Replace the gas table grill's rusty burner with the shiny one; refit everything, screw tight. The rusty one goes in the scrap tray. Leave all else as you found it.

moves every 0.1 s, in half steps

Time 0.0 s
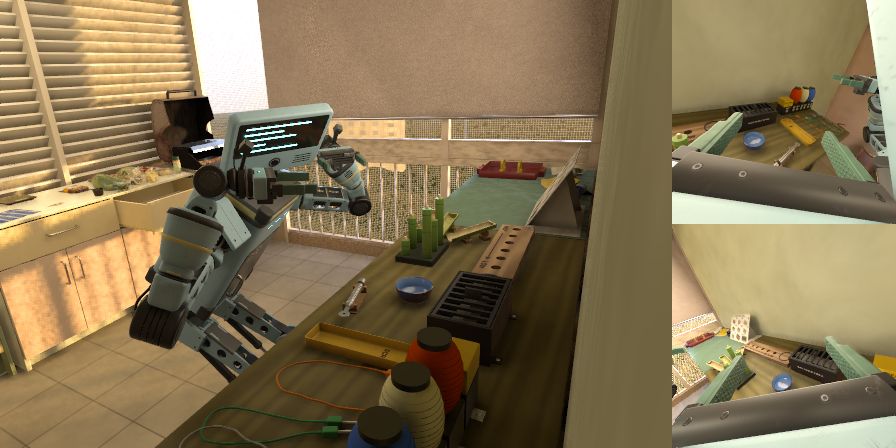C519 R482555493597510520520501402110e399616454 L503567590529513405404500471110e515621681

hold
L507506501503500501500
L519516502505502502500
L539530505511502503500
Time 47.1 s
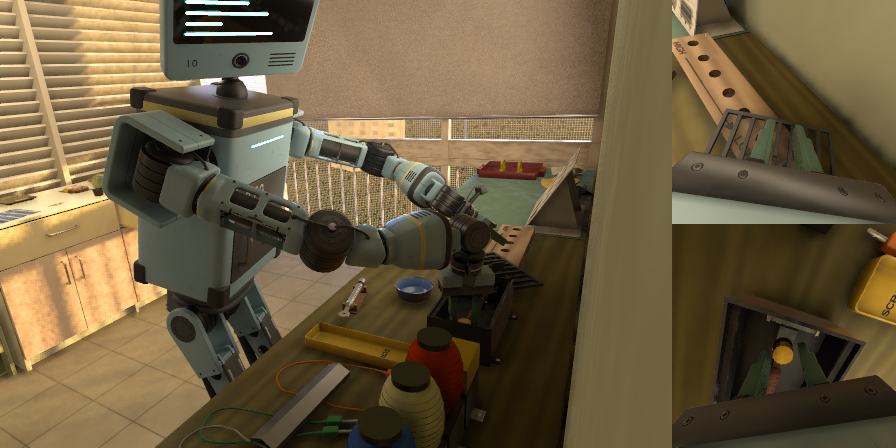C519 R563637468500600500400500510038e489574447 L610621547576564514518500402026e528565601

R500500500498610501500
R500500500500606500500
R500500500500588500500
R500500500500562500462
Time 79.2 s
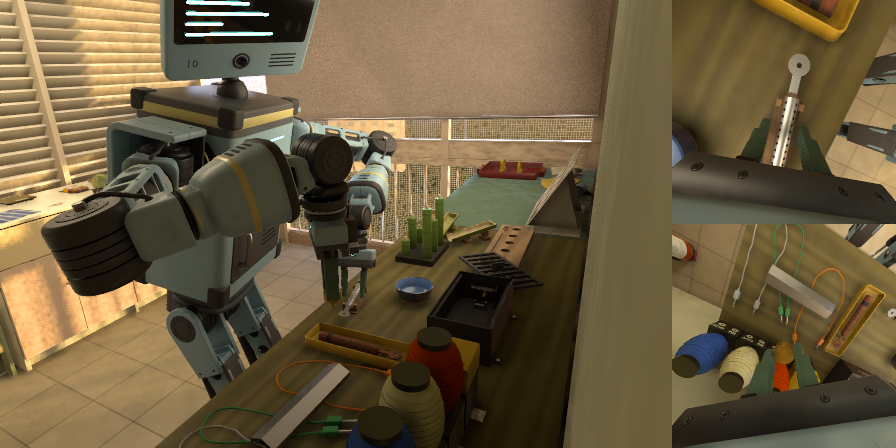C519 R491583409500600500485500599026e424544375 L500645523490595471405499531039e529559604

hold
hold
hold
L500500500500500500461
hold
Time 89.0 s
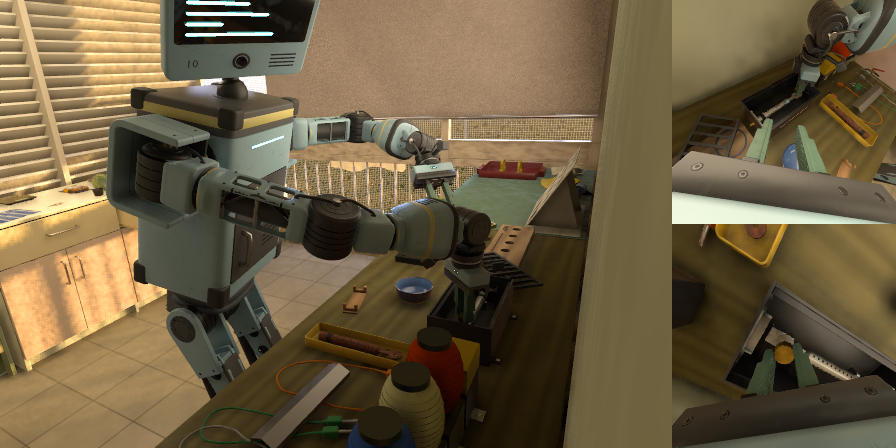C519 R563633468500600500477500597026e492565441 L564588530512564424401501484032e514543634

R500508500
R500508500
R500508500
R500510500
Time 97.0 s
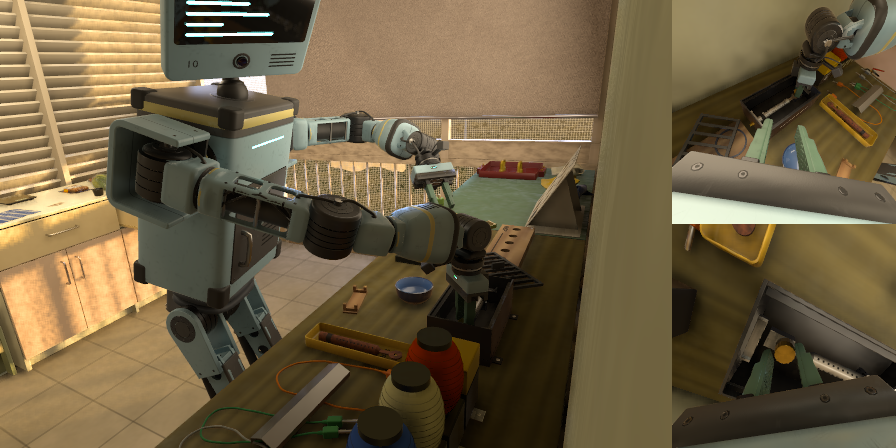C519 R563637468499600500490500600031e492566443 L564588530512564424401501485032e514543634

R500500500500582500493
R500500500500600500500e496510502
R501500497498608501493
R501500497498610501500
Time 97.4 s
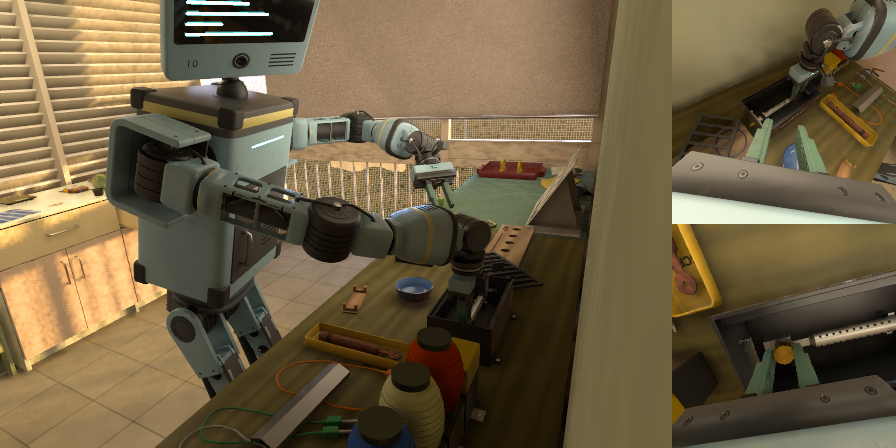C519 R563637468500600501560500580026e492567443 L564588530512564424401501485032e514543634

R501500497500610500493
R501500497500610500504
R500500496498610501500
R500500496498612501500
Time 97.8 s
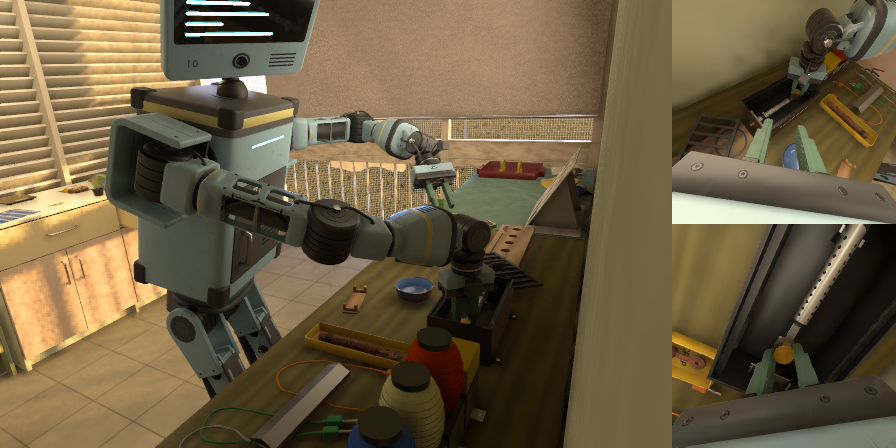C519 R563637468500600501598500520026e491568443 L564588530512564424401500485032e514543634

R500500496498610501500
R500500496498610501500
R498500496499610503500e496512502
R498500496499610503500
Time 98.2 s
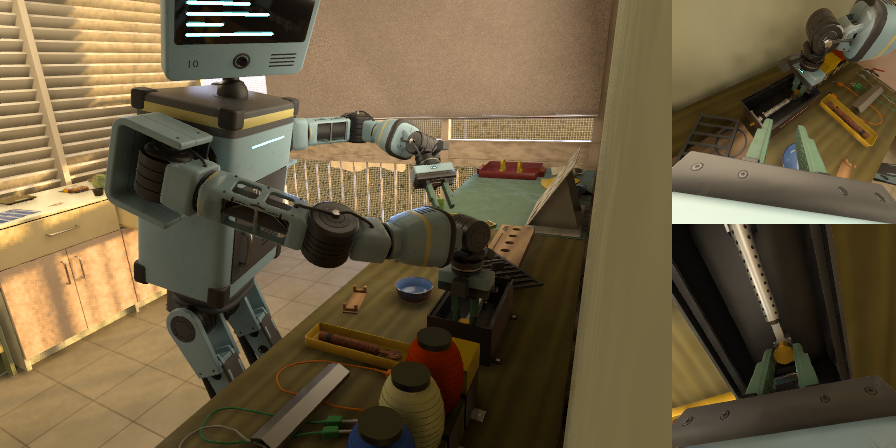C519 R563637468501600501581500441026e491570443 L564588530512564424401500485032e514543634

R498500496499610503500
R498500496498612501500
R498500496498610501500
R496500497498610501500
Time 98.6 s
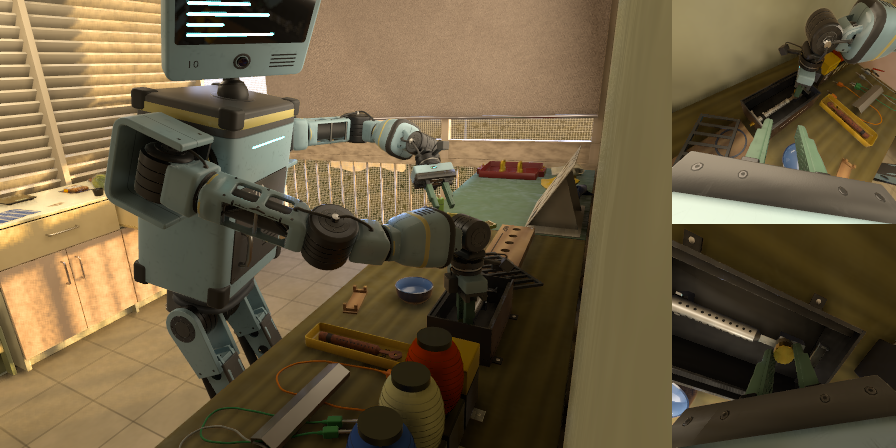C519 R563637468501600500500500400026e491571444 L564588530512564424401501485032e514543634

R496500497498610501500
R496500497501610502500
R496500497501610502500
R496500497499610503500e496510513
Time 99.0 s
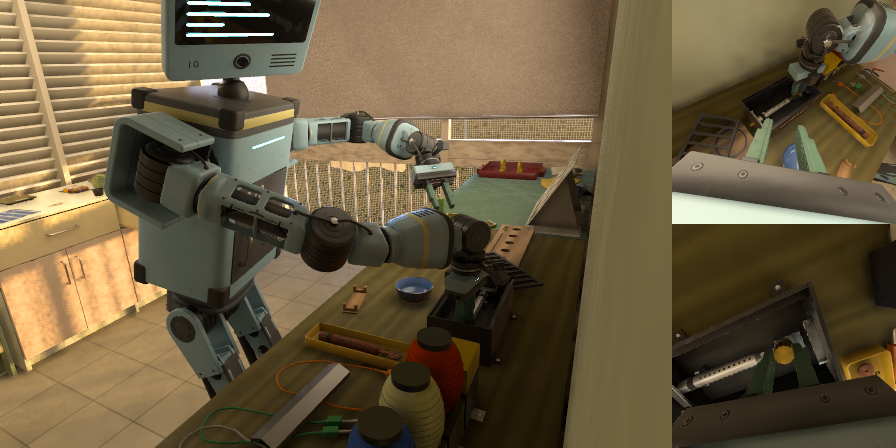C519 R563637468501600500426500432026e490573444 L564588530512564424401500485032e514543634

R497500499499610503500
R497500499499610503500
R497500499498610501500
R497502499498610501500
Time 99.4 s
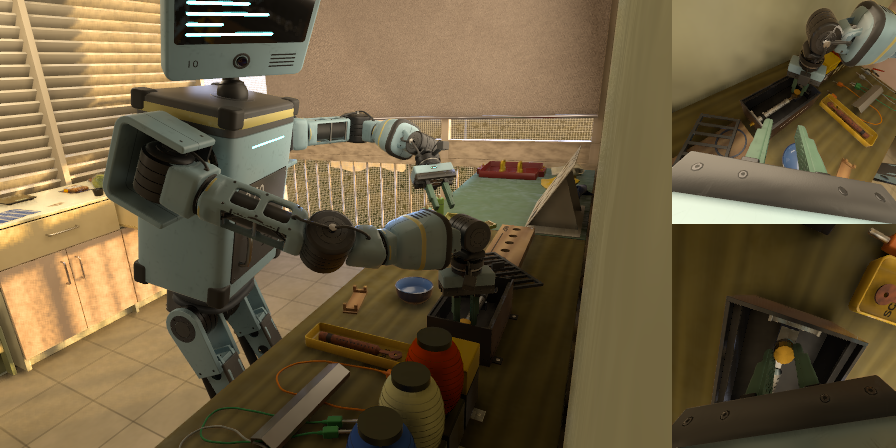C519 R563637468500600500400500509026e489575447 L564588530512564424401500485032e514543634

R497502499499610503500
R497502499501608502500
R497502499501590502500
R499502498501564502511
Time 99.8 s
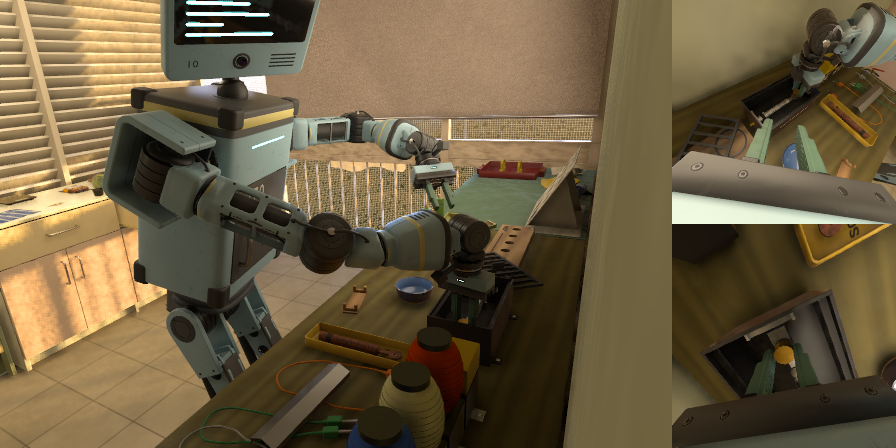C519 R563637468500600500427500569026e489576448 L564588530512564424401500485032e514543634

R499502498501512502500
R499500498500460500500
R501498502500422500500
R501498502500400500500
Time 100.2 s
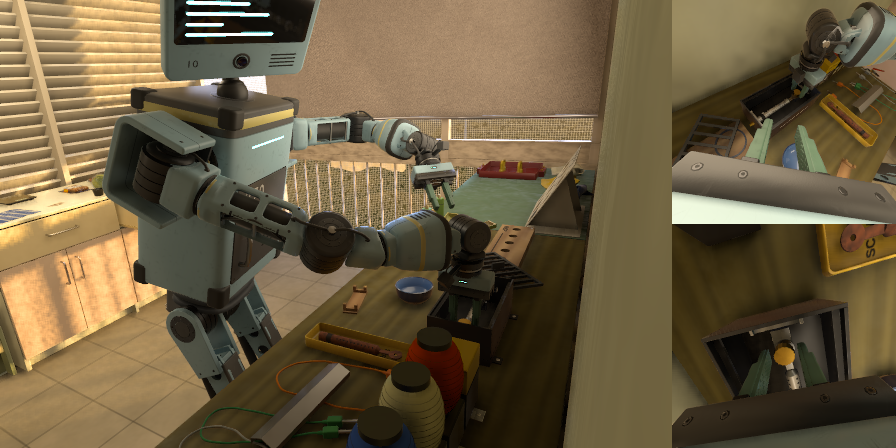C519 R563637467500600500415500553037e489575447 L564588529512564424401500485032e514543634

R501500502500392500500
R500500500500390500500
R500498500500390500500
R500498500502390499500
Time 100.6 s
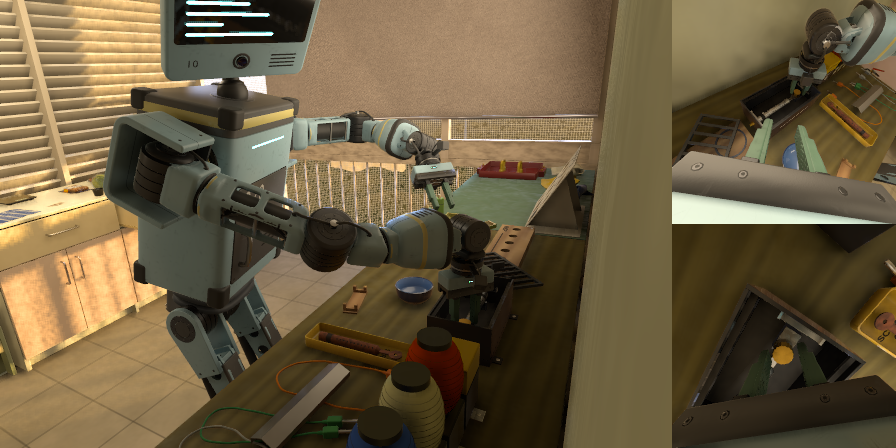C519 R563637468500600499407500464037e490573446 L564588530512564424401501485032e514543634

R500500500502390499500
R502500499500390500500e499498498
R502500499500390500500
R501500502500390500500
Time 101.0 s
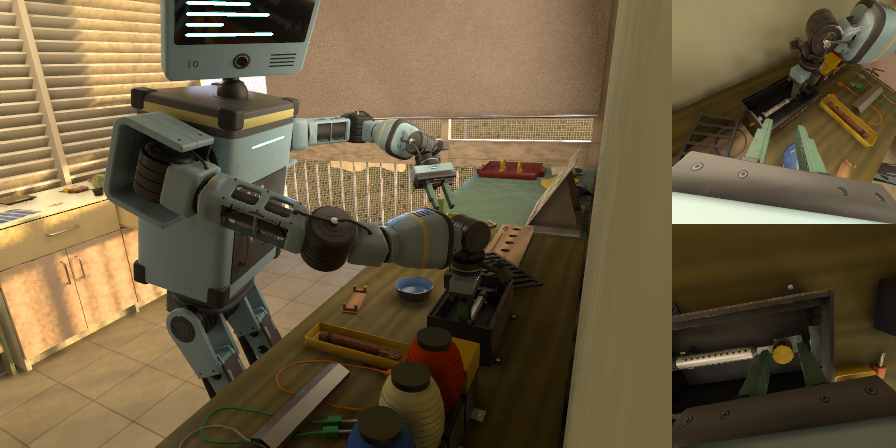C519 R563637468500600499464500407037e490573445 L564588530512564424401500485032e514543634

R500498500502390499500
R500500500502390499500
R500500500500390500500
R500500500500390500500
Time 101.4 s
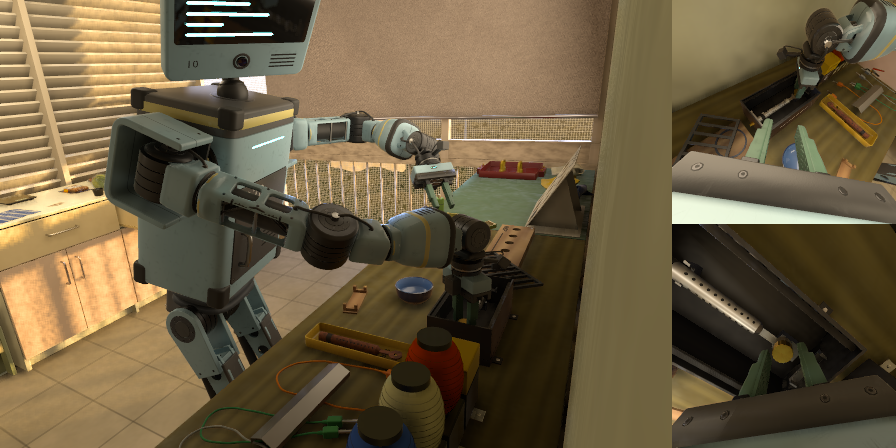C519 R563637468500600500545500410037e491571444 L564588530512564424401501485032e514543634

R501500502502390499500
R500500500502390499500
R500500500500390500500
R500500500500390500500
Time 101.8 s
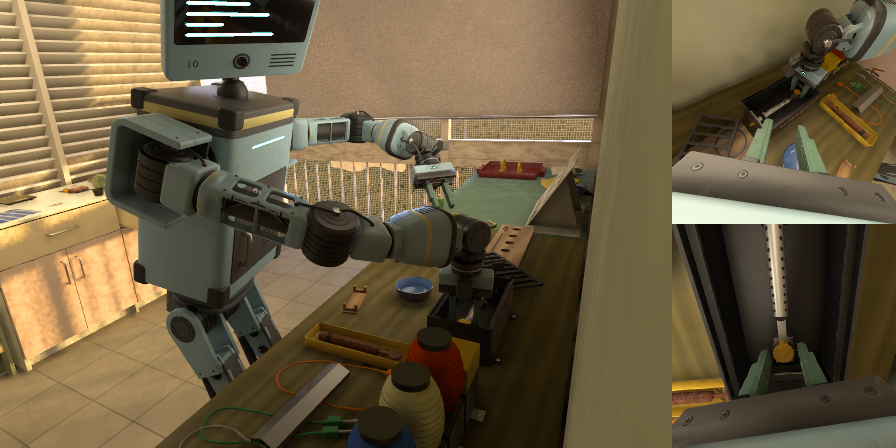C519 R563637468500600500596500473037e491569443 L564588530512564424401501485032e514543634

R500500500500390500500
R500500500500390500500
R500500500502390499500
R500500500502390499500
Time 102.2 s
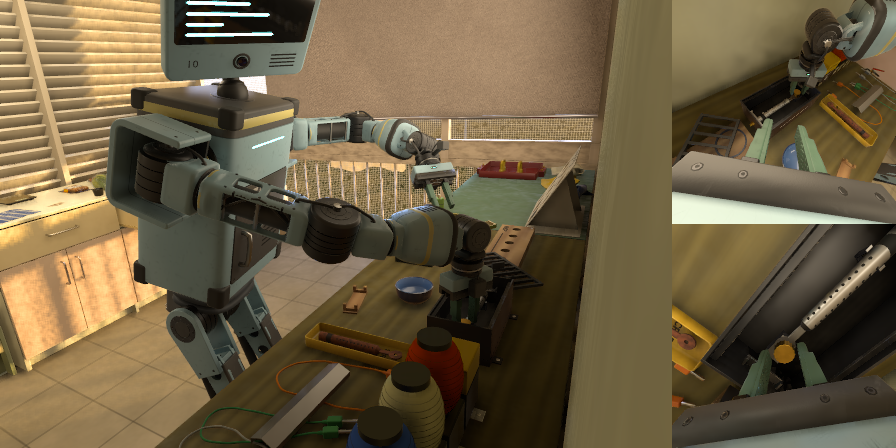C519 R563637468500600501585500552037e492568443 L564588530512564424401500485032e514543634

R499500498500390500500
R500500500500390500500e500500504
R500500500500390500500
R498500501500394500500
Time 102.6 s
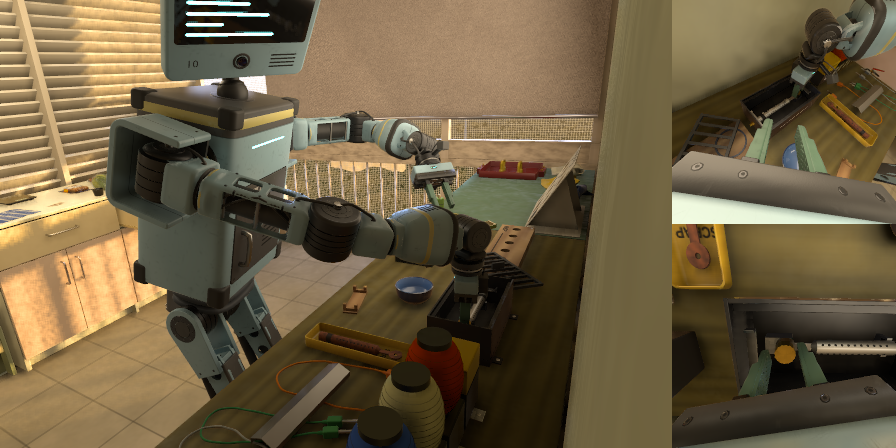C519 R563637468499600500519500598037e492567443 L564588530512564424401501485032e514543634

R500498500500410500500
R500500500500432500500
R500500500500462500500
hold
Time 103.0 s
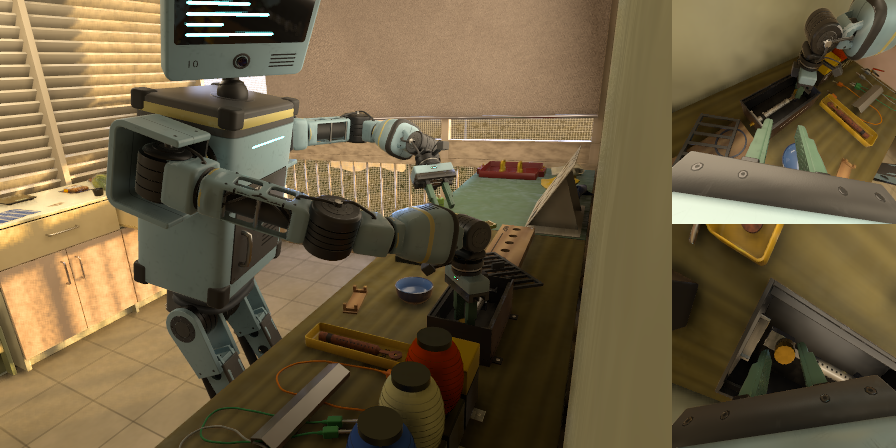C519 R563637468499600500477500597037e492566443 L564588530512564424401500485032e514543634

hold
hold
R500500500500526500463
R500500500500556500500
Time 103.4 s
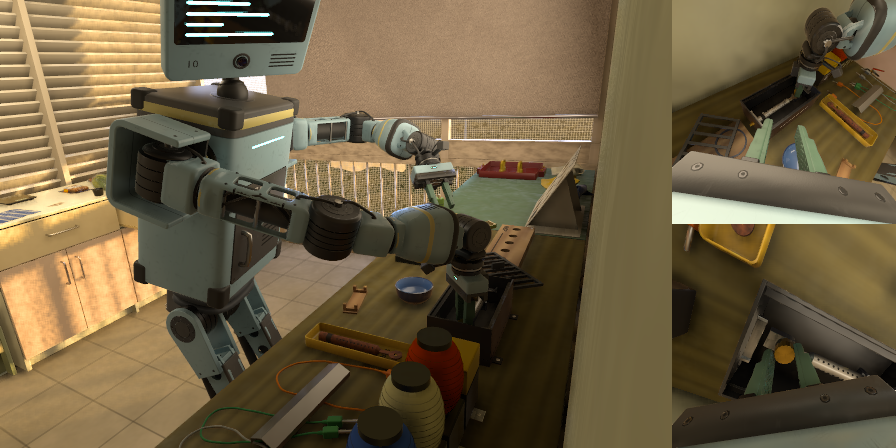C519 R563637468499600500485500599028e492566443 L564588530512564424401500485032e514543634

R502502499500582500500
R501502497500600500500
R501502497500608500500
R501502497498610501500
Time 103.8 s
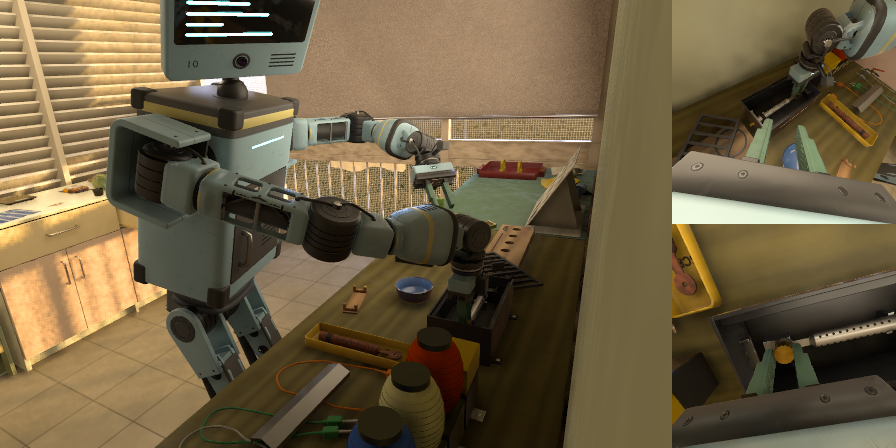C519 R563637468500600501561500580025e492567443 L564588530512564424401501485032e514543634

R501502497498610501500
R501502497498610501500
R500502496498610501500e495512503
R500502496498612501500
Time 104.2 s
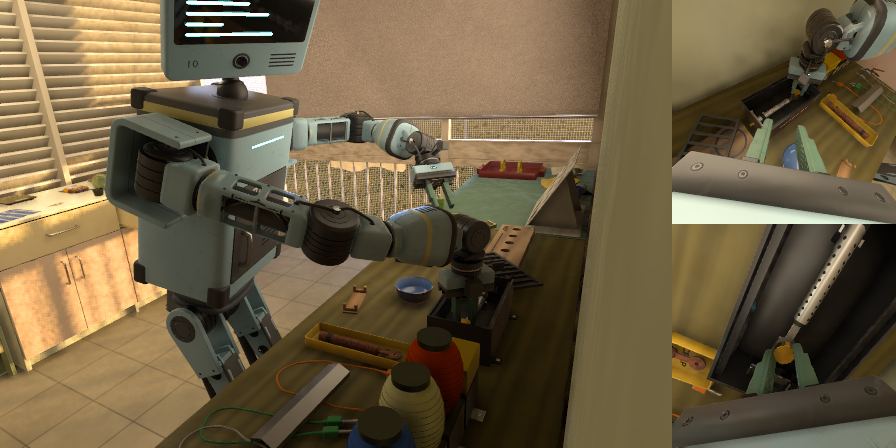C519 R563637468501600501600499509025e491569443 L564588530512564424401501485032e514543634

R500502496498612501500
R500502496499610503500
R498502496499610503500
R498502496499610503500
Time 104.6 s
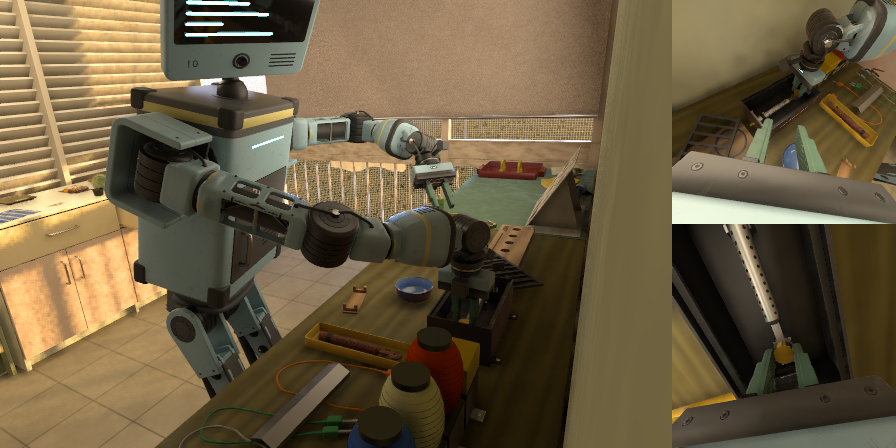C519 R563637468501600501573500432025e491570443 L564588530512564424401500485032e514543634

R498502496499610503500
R498502496499610503500
R496502497501610502500
R496502497501610502500
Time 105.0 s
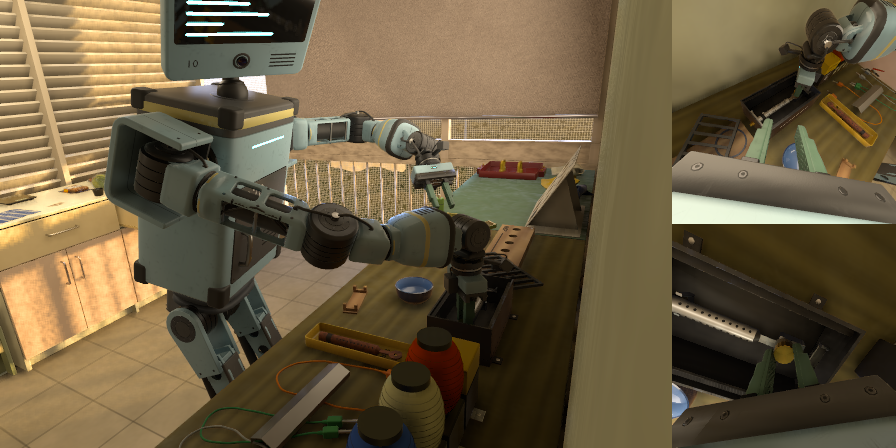C519 R564637468501600500500500400025e491571444 L564588530512564424401500485032e514543634

R496502497499610503500
R496502497499610503500e496512509
R496502497499612503500
R496502497498612501500
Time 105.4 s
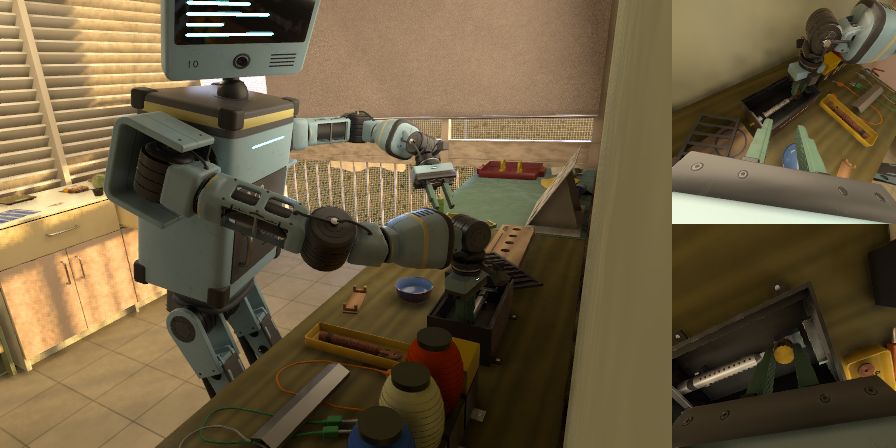C519 R563637468500600500426500433025e490573445 L564588530512564424401500485032e514543634

R497502499498610501500
R497502499499610503500
R497502499501610502500
R497502499499610503500
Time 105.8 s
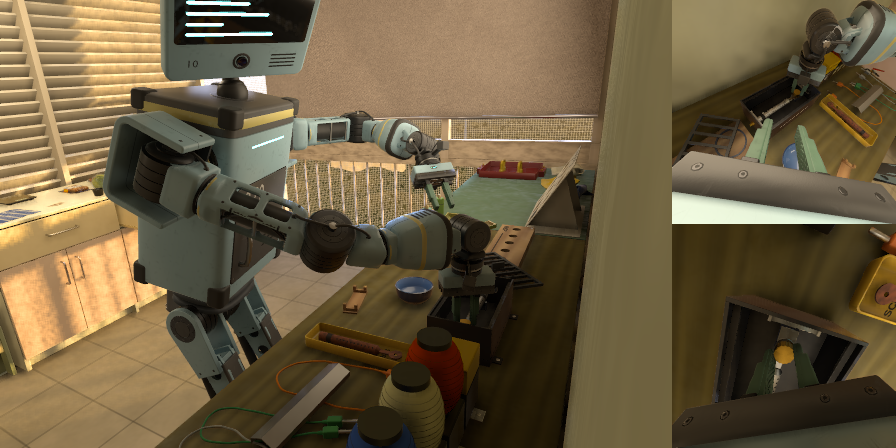C519 R563637468500600500400500509025e489574446 L564588530512564424401501485032e514543634

R497502499499610503500
R497502499499606503500
R497502499501590502500
R499502498501568502500
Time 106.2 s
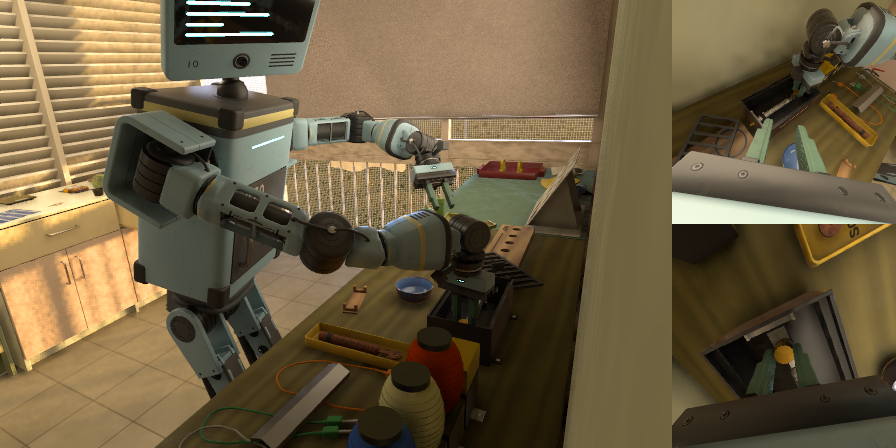C519 R563637468500600500432500573025e489576447 L564588530512564424401500485032e514543634

R499502498501538502500
hold
hold
R499502498500474500512
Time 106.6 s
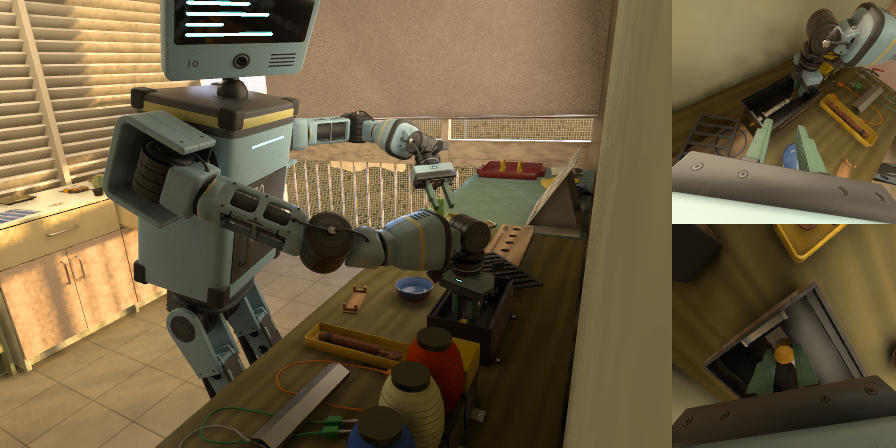C519 R563637468500600500438500578025e489576448 L564588530512564424401501485032e514543634

R499502498500446500500
R499502498501418502500e502498504
R501498502500398500500
R501500502500392500500
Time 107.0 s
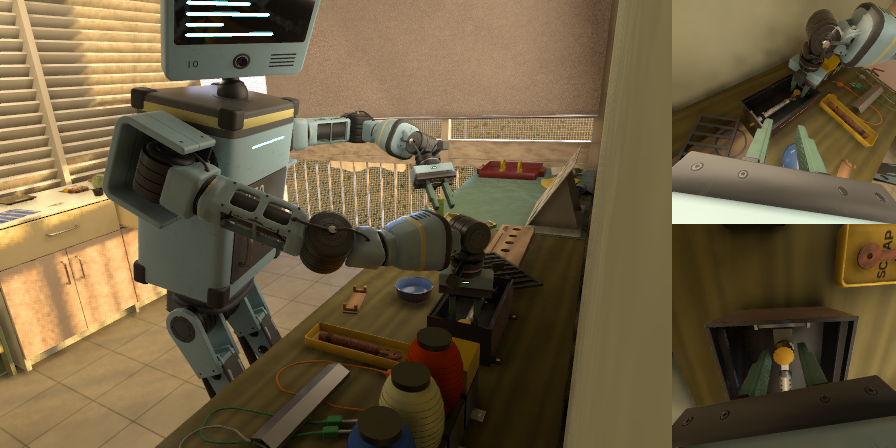C519 R563638468500600500406500535037e489575447 L564588529512564424401500485032e514543634

R500500500500390500500
R500500500502390499500
R500500500502390499500
R501500502500390500500
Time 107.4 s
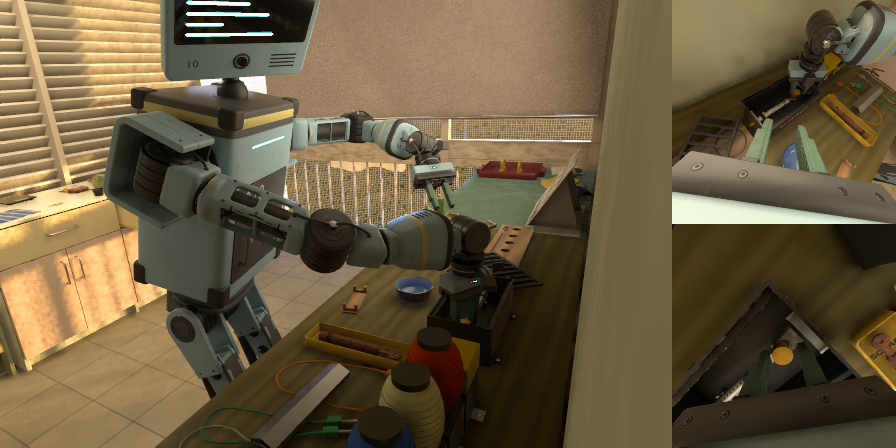C519 R563638468500600500416500445037e490574445 L564588529512564424401501485032e514543634

R501500502500390500500
R500498500502390499500
R502500499502390499500
R502500499500390500500
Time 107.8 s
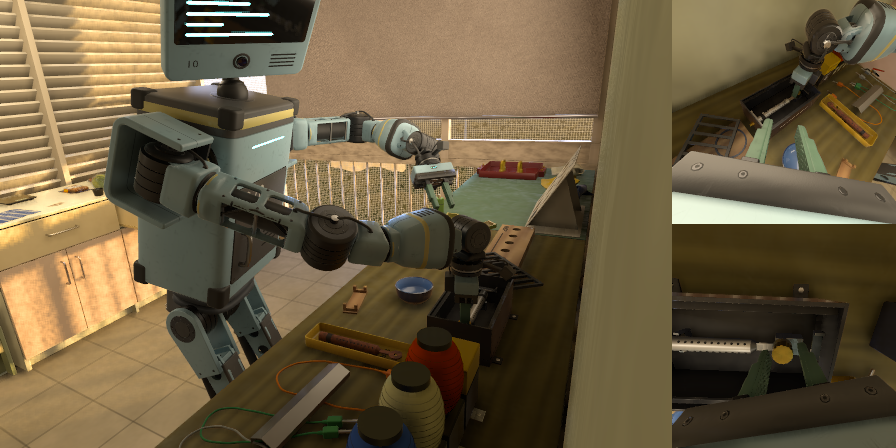C519 R563638468500600500484500401037e490572444 L564588530512564424401501485032e514543634

R501500502500390500500
R500500500502390499500
R500500500502390499500
R500500500500390500500
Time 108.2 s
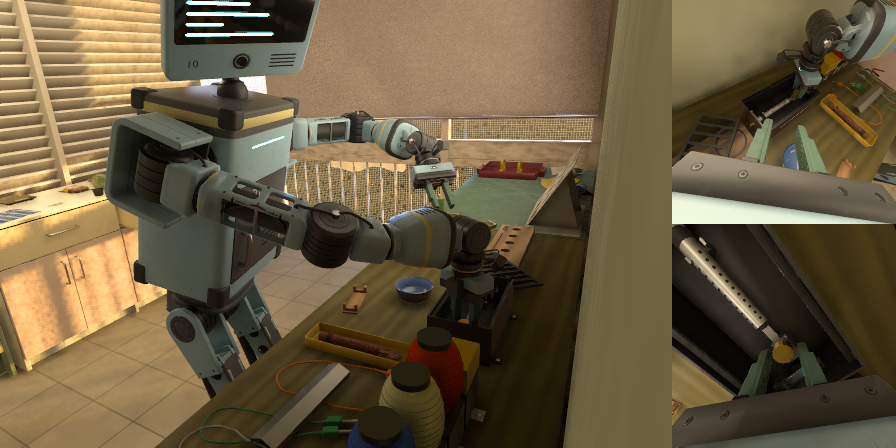C519 R563638468500600500562500421037e491570443 L564588530512564424401501485032e514543634

R500500500500390500500
R500500500502390499500
R500500500502390499500e499500498
R500500500500390500500
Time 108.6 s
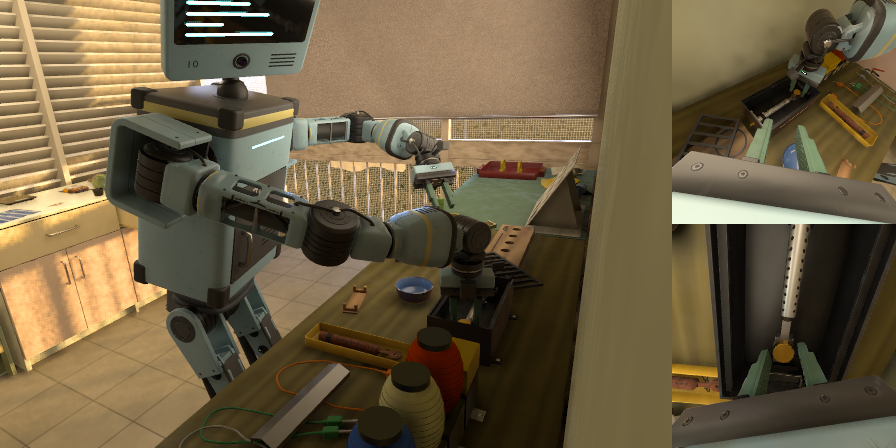C519 R563638468500600501600500493037e491569443 L564588530512564424401501485032e514543634

R498500501500390500500
R500498500502390499500
R500500500500390500500
R500500500500390500500
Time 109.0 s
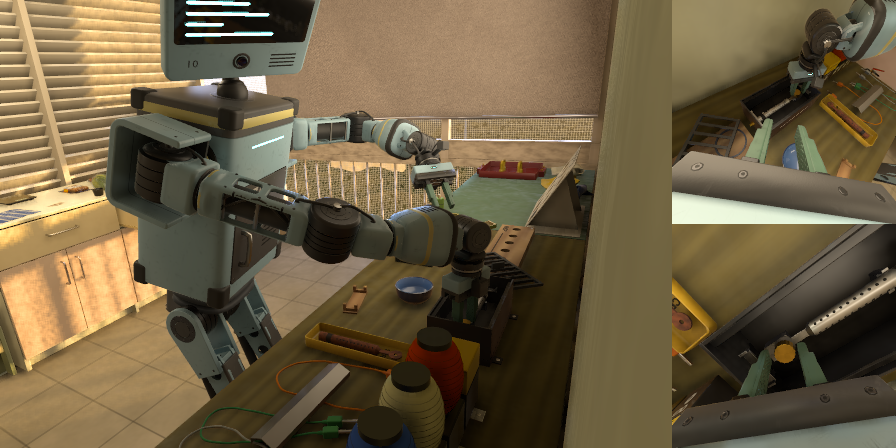C519 R563638468500600500572500569037e492568443 L564588530512564424401501485032e514543634

R500500500500390500500
R500500500500390500500
R500500500502394499500
R500500500502410499500
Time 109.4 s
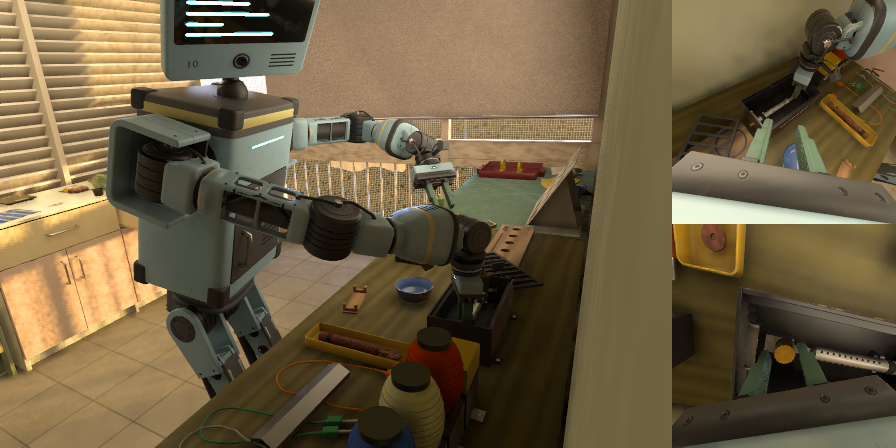C519 R563638468500600501501499600037e492566443 L564588530512564424401500485032e514543634

R500500500500432500500
R500500500500464500500
R500500500500488500500
hold
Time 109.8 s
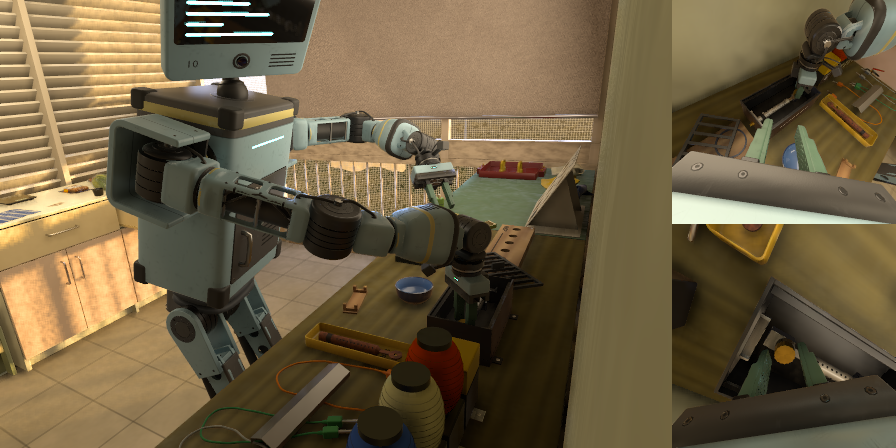C519 R563638468500600500477500597037e492566443 L564588530512564424401500485032e514543634

hold
R500500500500526500463
R500500500500556500500
R500500500500582500500
